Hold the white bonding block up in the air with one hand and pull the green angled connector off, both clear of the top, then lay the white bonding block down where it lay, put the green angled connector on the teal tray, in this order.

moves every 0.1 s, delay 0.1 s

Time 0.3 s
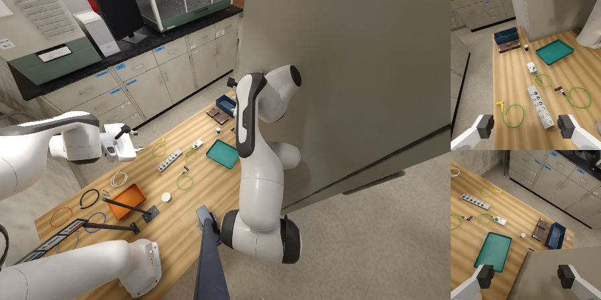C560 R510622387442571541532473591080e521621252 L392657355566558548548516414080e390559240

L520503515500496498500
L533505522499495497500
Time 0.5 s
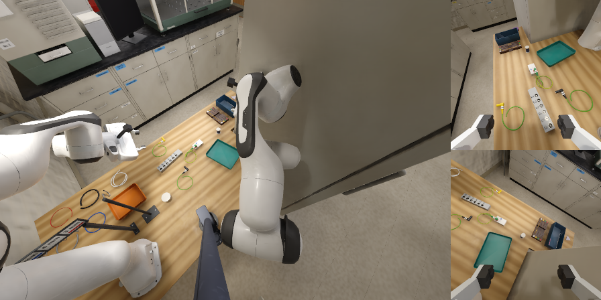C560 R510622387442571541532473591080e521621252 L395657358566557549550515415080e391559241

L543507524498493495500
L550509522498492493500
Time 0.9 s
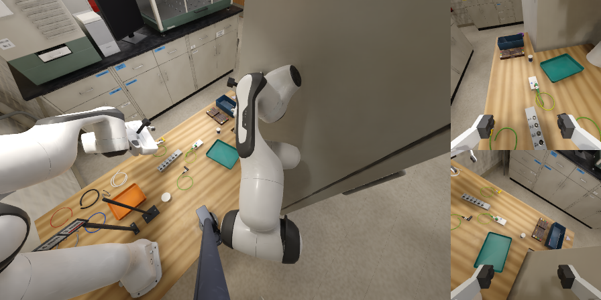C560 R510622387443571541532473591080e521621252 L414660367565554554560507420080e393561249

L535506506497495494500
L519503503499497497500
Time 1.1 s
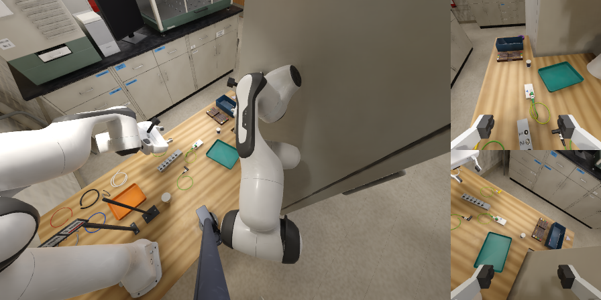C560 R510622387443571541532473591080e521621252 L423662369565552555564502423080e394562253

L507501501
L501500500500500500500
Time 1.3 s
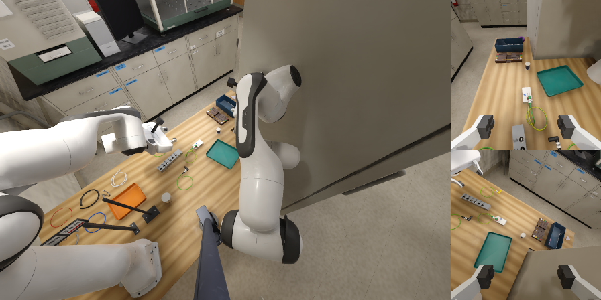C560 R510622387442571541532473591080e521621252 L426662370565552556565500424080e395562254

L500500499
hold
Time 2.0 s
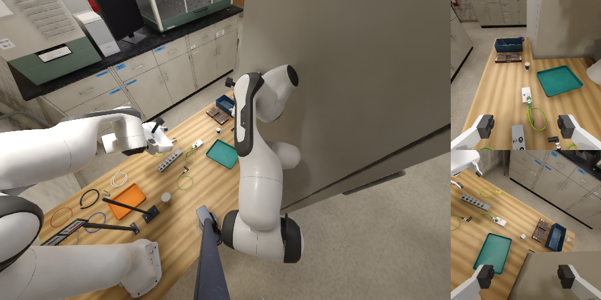C560 R507623388442571541531473591080e522619252 L427662369565552556565500424080e395562254

R460523513499496499500e503475508
R458529511499495499500e500472511
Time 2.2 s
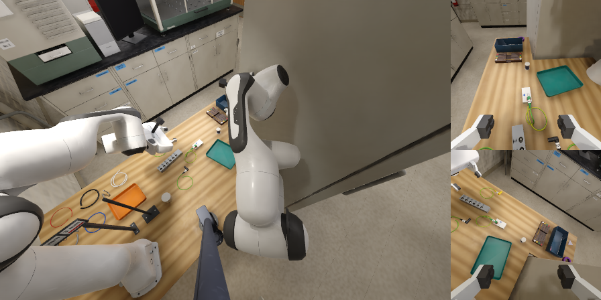C560 R500626391442572539529473592080e523615254 L427662369565552556565500424080e395562254

R460534508499493498500e499471513
R463538504498491498497e498470516
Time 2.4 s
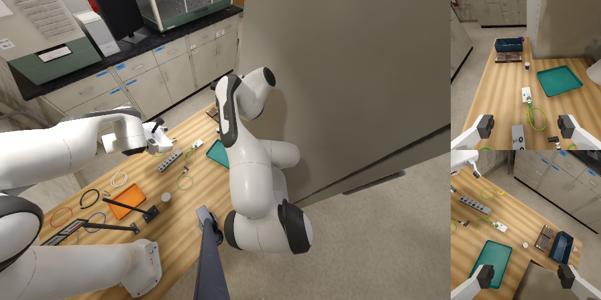C560 R490632394442573536525474593080e523608256 L427662369565552556565500424080e395562254

R466542500498490498500e495470519
R469545497498489498496e492470522
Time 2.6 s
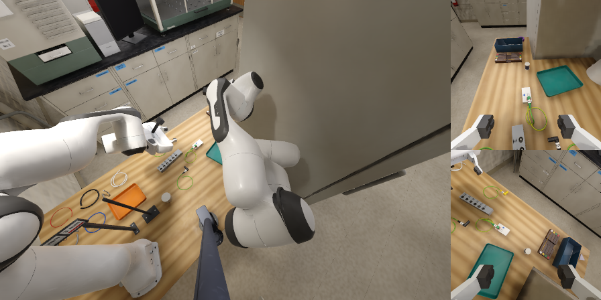C560 R484638395442574532520474595080e522602260 L427662369565552556565500424080e395562254

R473547495497488499500e488470526
R476548494496487499500e484470532
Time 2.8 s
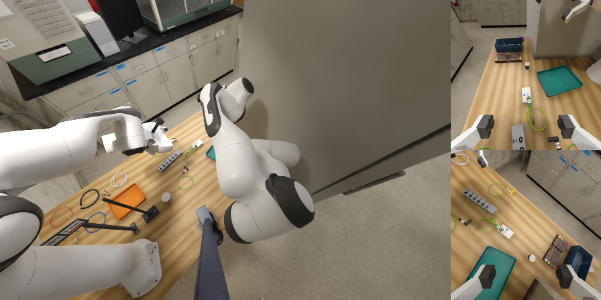C560 R475650394441577525510476597076e521595265 L427662369565552556565500424080e395562254

R478549493495486498500e480470538
R480549492495485498500e477471545
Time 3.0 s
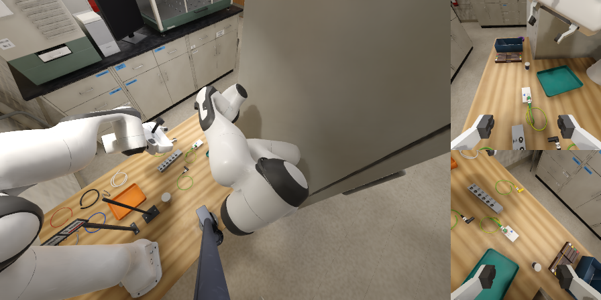C560 R470661393439578517500479598076e517588271 L427662369565552556565500424080e395562254

R482548492495483498500e476473551
R485546493494482499497e475477557
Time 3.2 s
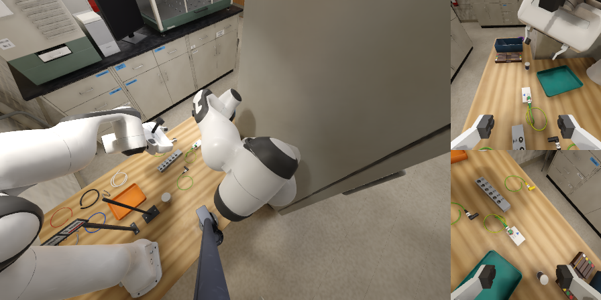C560 R466669392440579509491482598076e512582281 L427662369565552556565500424080e395562254

R487542494494482500500e475483559
R488538496494483500500e476491556
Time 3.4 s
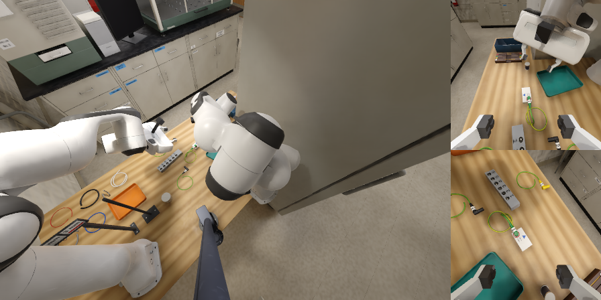C560 R462682390441580495474487596074e506577294 L427662369565552556565500424080e395562254

R489533498494483500500e475500551
R491529500494483501500e472509543
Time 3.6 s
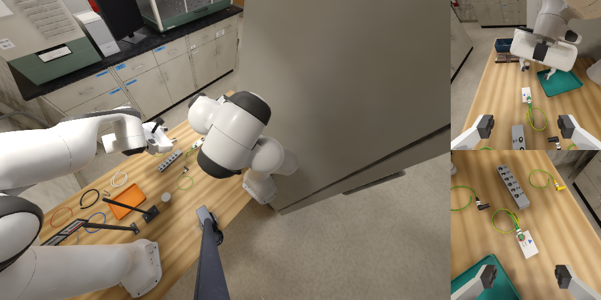C560 R459691389442580483461491592073e501575306 L427662369565551556565500424080e395562254

R492526502494483502500e469517535
R493524504494484502500
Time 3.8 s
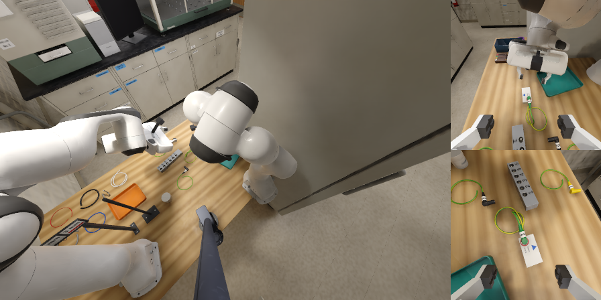C560 R456698388444578472449494586073e495576316 L427662369565552556565500424080e395562254

R494519506494485502500
R496515507494487503500
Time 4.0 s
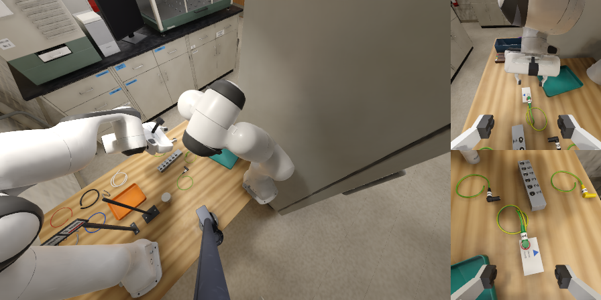C560 R455702389446576464441496580073e488581323 L427662369565552556565500424080e395562254

R498510506495491502500
R499506504497494501500
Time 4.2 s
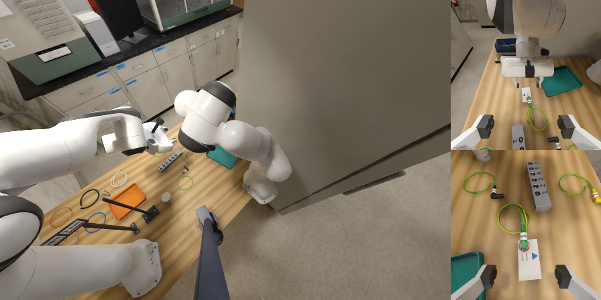C560 R453706390450572452430499571073e483586328 L427662369565552556565500424080e395562254

hold
hold
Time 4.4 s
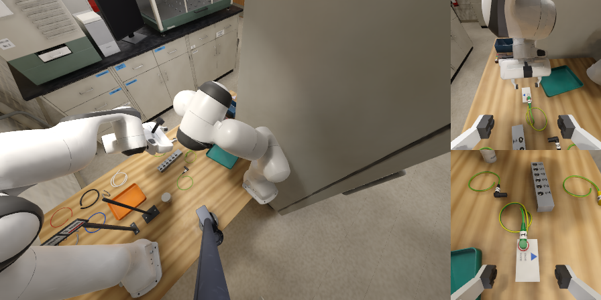C560 R453707391452571449427500569073e481588331 L427662369565552556565500424080e395562254

R500500500
hold
R500501500500500500496
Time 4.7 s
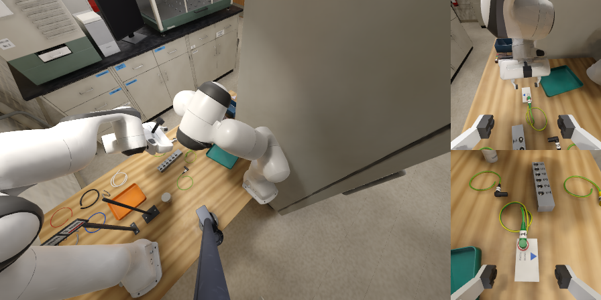C560 R453708391452571448426500568073e481589332 L427662369565552556565500424080e395562254

R498506499
R496513497500500500489
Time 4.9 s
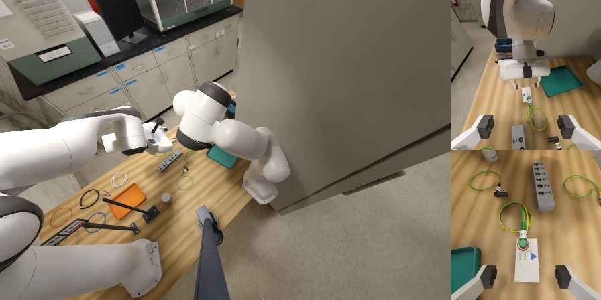C560 R453708391452571448426500568073e481589332 L427662369565552556565500424080e395562254

R494521494
R493526493500501500497
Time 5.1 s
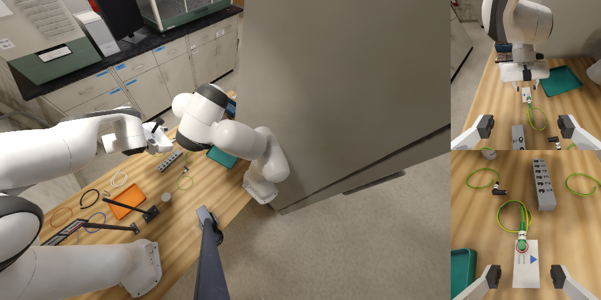C560 R452712390452571447426500567062e479591332 L427662369565552556565500424080e395562254

R494522494
R495515495
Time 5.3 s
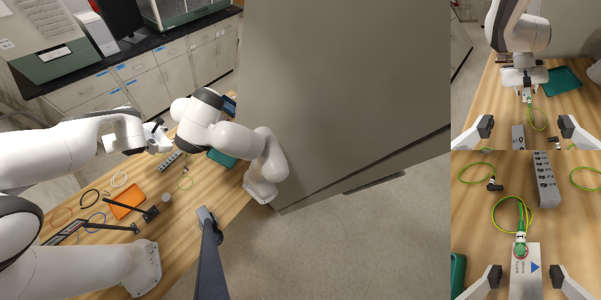C560 R450718389452570448427501568059e476594332 L427662369565552556565500424080e395562254

R497509497
R498506498
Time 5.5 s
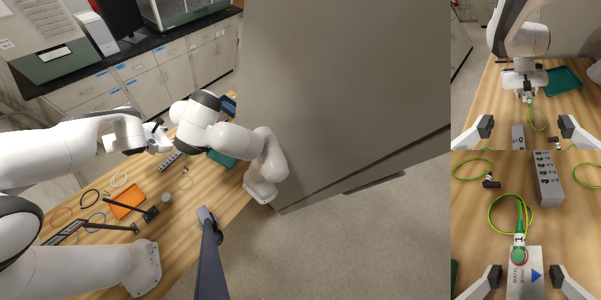C560 R449720388452570448427500568059e475597332 L427662369565552556565500424080e395562254

hold
hold
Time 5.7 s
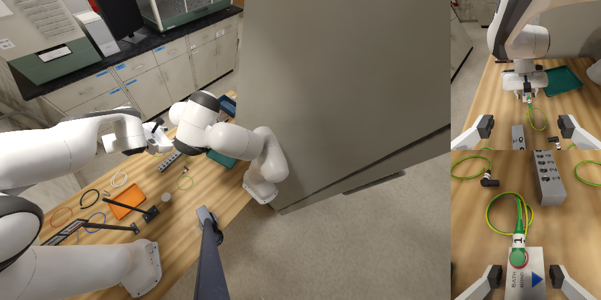C560 R449721388452570448427500568059e474598332 L427662369565552556565500424080e395562254

R500500500500500500460
R500500500500500500460
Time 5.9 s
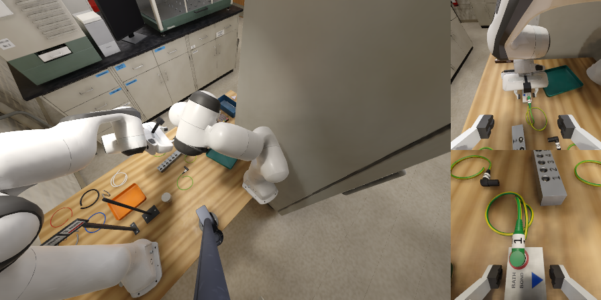C560 R449721387452571448427500568059e474598332 L427662369565552556565500424080e395562254

R500500500500500500460
R500500500500500500460
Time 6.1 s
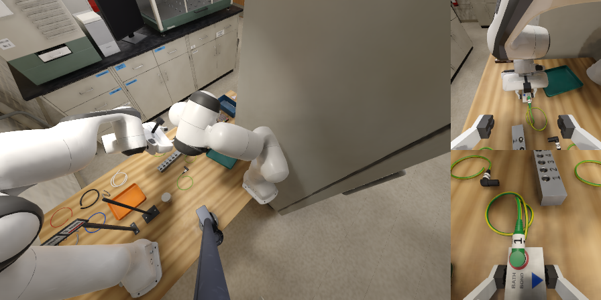C560 R449722387452570448427500568040e474598332 L427662369565552556565500424080e395562254

R500500500500500500490
R500500500500500500490
R500499500500500500490 L499500501500500500490
R500494500 L496500503500502500500
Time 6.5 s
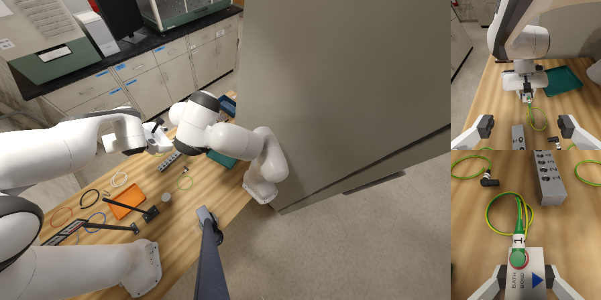C560 R449722387452570448427500568039e474598332 L427662369565552556565500424080e395562254

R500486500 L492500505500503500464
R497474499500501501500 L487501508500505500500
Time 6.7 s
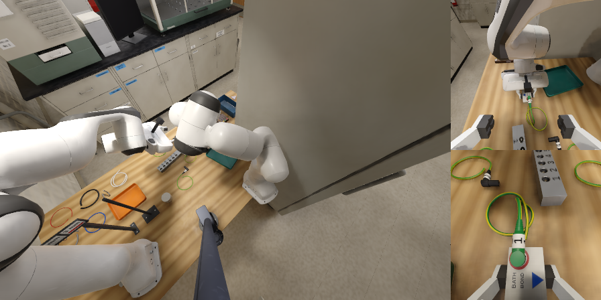C560 R449721387452570448427500568039e475597332 L426662370565552555564500423080e395562255

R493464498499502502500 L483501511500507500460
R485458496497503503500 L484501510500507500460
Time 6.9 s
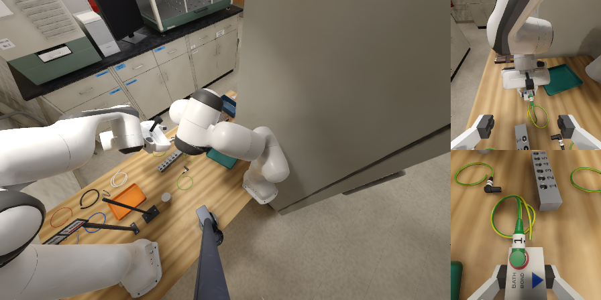C560 R448715387451570448427500569040e477593330 L423663372567552553562500421080e394563256

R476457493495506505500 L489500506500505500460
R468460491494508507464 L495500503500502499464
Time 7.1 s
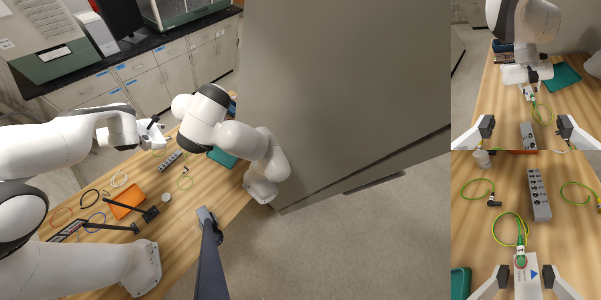C560 R445706387448568448429500571036e482587328 L420663374570552549557500418070e393564259

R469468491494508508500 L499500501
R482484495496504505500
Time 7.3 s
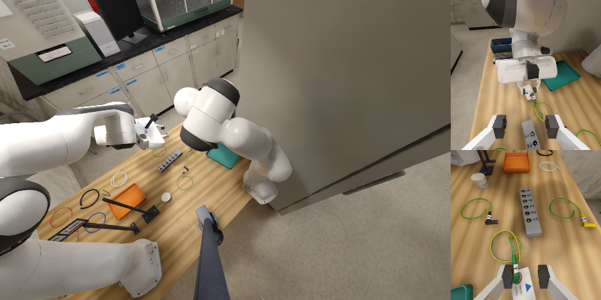C560 R438697385442563449434499575025e488581327 L418663375572551547555500417041e392564260

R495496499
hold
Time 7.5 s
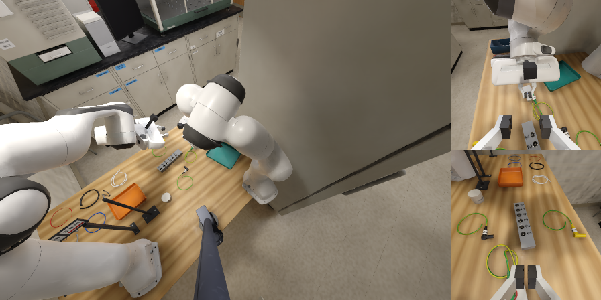C560 R434693383437559449437499578000e490579326 L418663375572551547555500417034e392564260

R500500500500500500540 L500500500
R502503501501499499540
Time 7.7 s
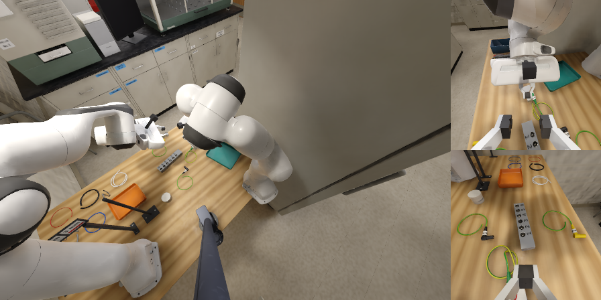C560 R434693383437559449437499577000e490579327 L418663375572551547555500417034e392564260

R506506503501497499540
R512510507502494498540
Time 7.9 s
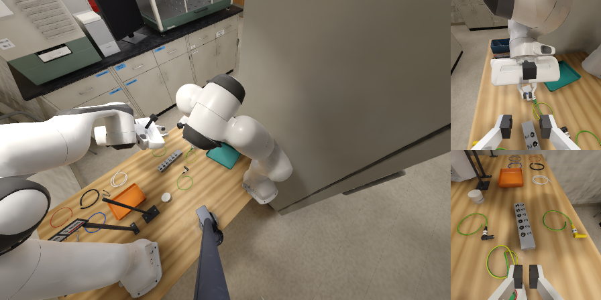C560 R434693383438560449436499577015e490579326 L418663375572551548555500417034e392564260

R516515510503491497540
R520519513504489496528
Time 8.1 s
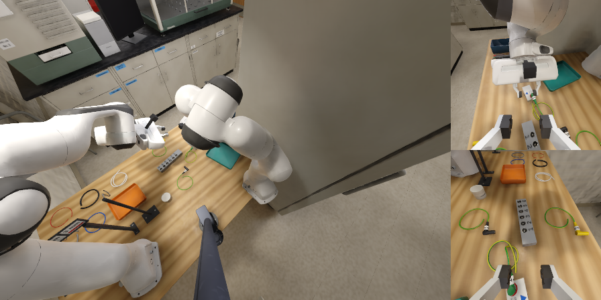C560 R437695385441561447433499574043e488581327 L418663375572551548555500417034e392564260

R524522514504488495500
R522520513504489496500
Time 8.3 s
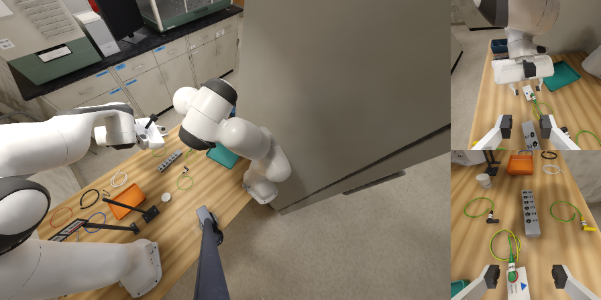C560 R441700388447564445427499568071e484585329 L418663375572551548555500417034e392564260

R518517511504491497500
R513512508503493497500
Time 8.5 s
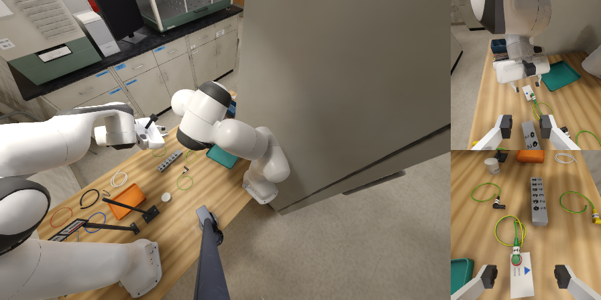C560 R446704391454568442421499561071e480589332 L418663375572551548555500417034e392564260

R508507505501496498500
hold
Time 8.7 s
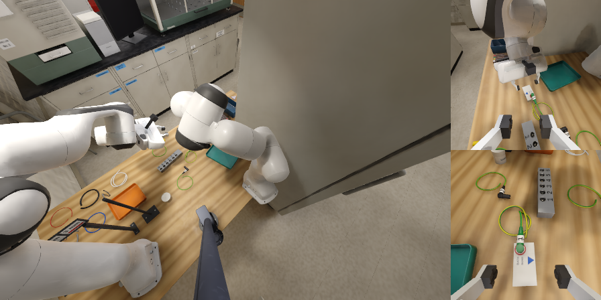C560 R449707392459570441418500557071e478592333 L418663375572551548555500417034e392564260

R501501500
R500500500501500500500
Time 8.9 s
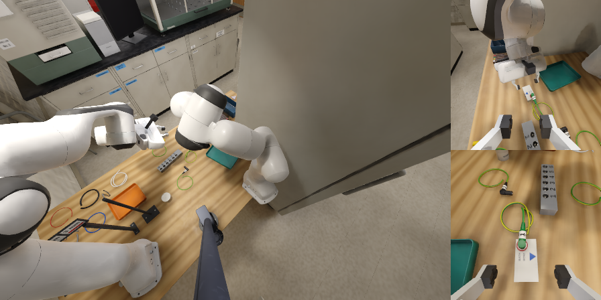C560 R450708393460570441417500556071e478592334 L418663375572551548555500417034e392564260

R500500500
hold
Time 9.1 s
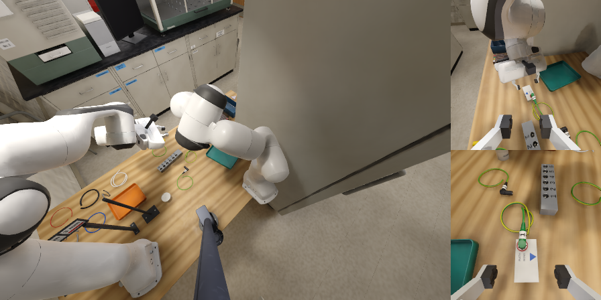C560 R450708393460571441417500556071e478592333 L418663375572551548555500417034e392564260

R499501500500500500497
R498506498
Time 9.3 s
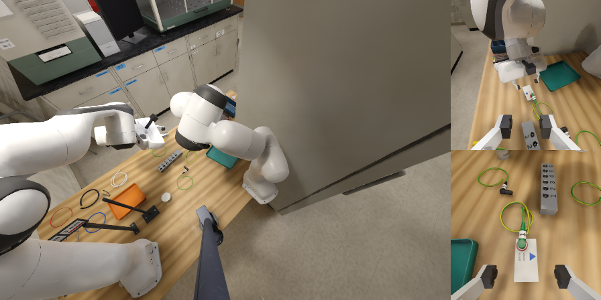C560 R450708393460571442417500556071e478592333 L418663375572551548555500417034e392564260

R498513496500500500493
R496522494
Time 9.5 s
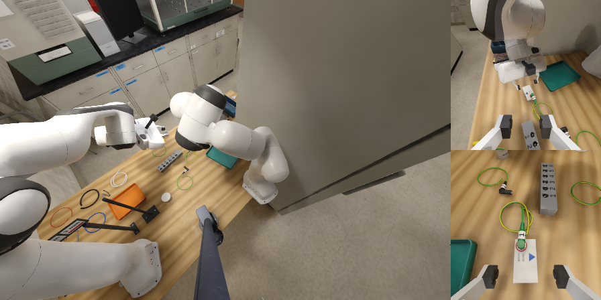C560 R450709393460571441417500556068e477593333 L418663375572551548555500417034e392564260

R495526493500500500497
R495522492
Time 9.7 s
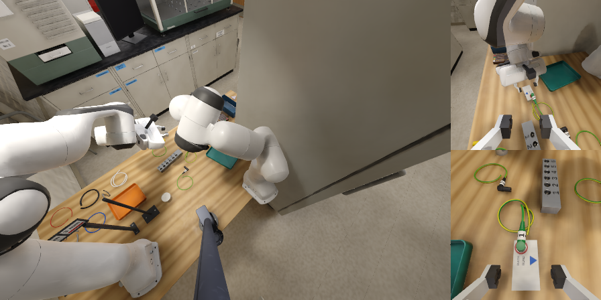C560 R449713391460571441417500556062e476596334 L418663375572551548555500417034e392564260

R497515494
R498510497
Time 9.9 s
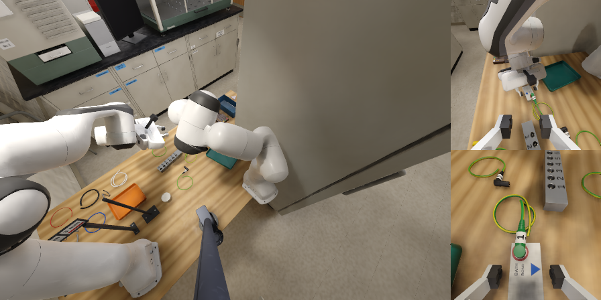C560 R448719390461571441417500555059e474599334 L418663375572551548555500417034e392564260

R499506498
R499502499
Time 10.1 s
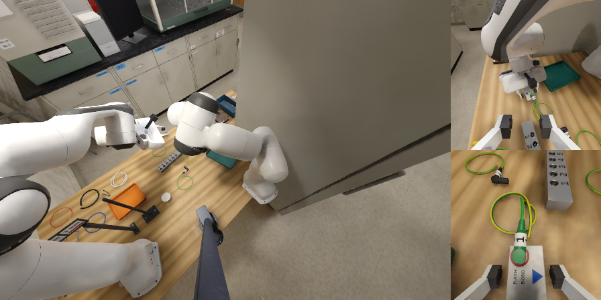C560 R447721389461571441417500555059e473601334 L418663375572551548555500417034e392564260

R499500500500500500497
R500500500500500500460
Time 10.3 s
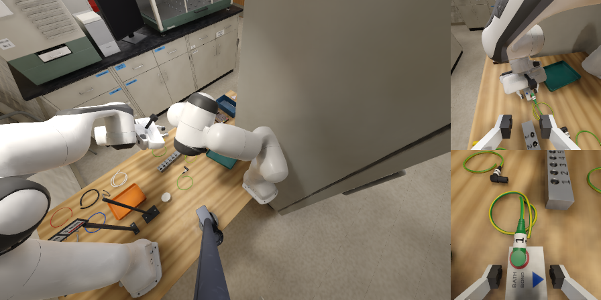C560 R447722388461571441417500556059e473601334 L418663375572551548555500417034e392564260

R500500500500500500460
R500500500500500500460
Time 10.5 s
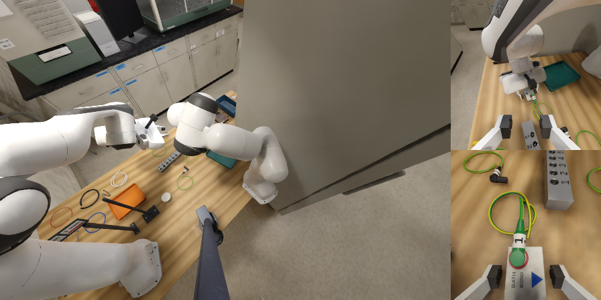C560 R447722389461571441417500555059e473601334 L418663375572551548555500417034e392564260

R500500500500500500460
R500500500500500500460
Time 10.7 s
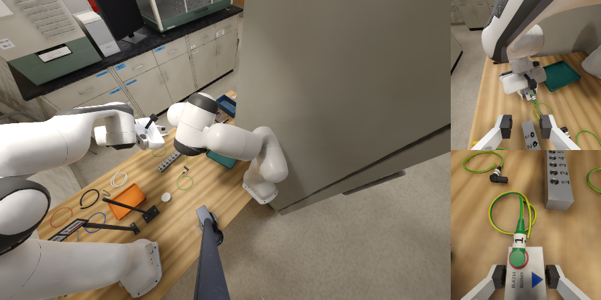C560 R447722389461571441417500555042e473601334 L418663375572551548555500417034e392564260

R500500500500500500490
R500499500500500500490
R500493500500500500490
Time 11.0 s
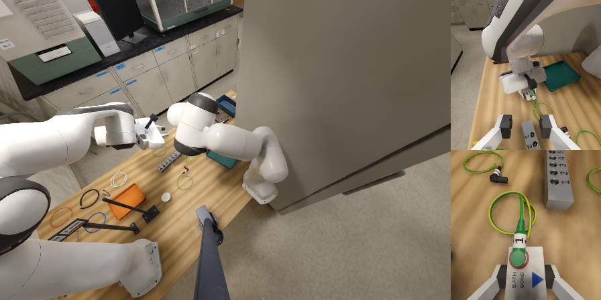C560 R447722389461571441417500555039e473601334 L418663375572551548555500417034e392564260

R499485500
R496472499499502501500
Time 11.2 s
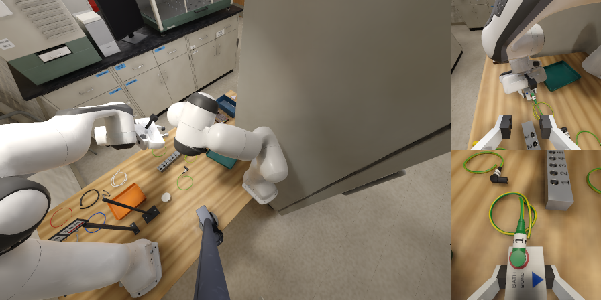C560 R447721388461571441417500556039e473600333 L418663375572551548555500417034e392564260

R493461497498504502500
R484455495496508504500
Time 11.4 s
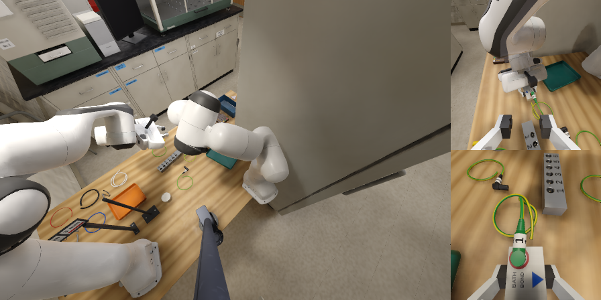C560 R446715388459570441418500557039e475596332 L418663375572551547555500417034e392564260

R475456491494511505500
R470461489493513507500e526472495
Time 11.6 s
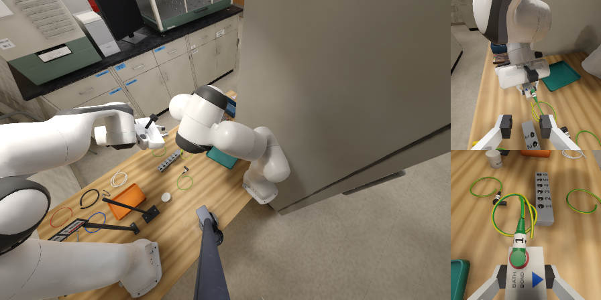C560 R443705387454568442421499562039e480589330 L418663375572551547555500417034e392564260

R469466489492515508500
R471470491493514507500
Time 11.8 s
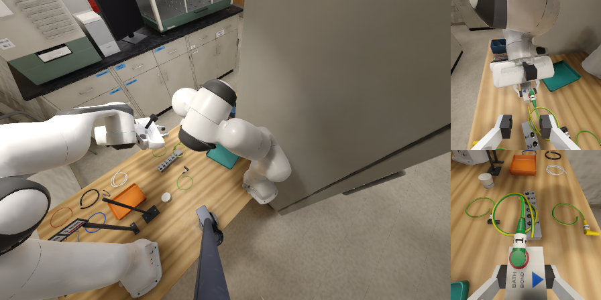C560 R436696385445562444428499569039e486583328 L418663375572551547555500417034e392564260

R474474491494512506500
R482481494496509505500
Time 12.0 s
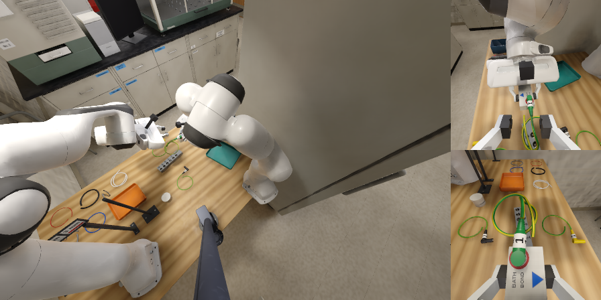C560 R431691383438557447435499576039e491578327 L418663375572551547555500417034e392564260

R489488496497506504500
R495494498
